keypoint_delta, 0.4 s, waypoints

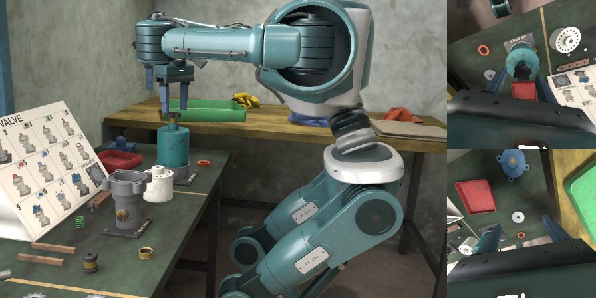R -220 181 1450, 0 100 0, 30 0 96, 85. L -130 210 1207, 0 100 1, -65 1 -76, 59. Base. Camera 1057, 1 26 97, 100 -5 0

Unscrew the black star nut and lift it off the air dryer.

R500500500 L499535498500500500501500500 B500500500
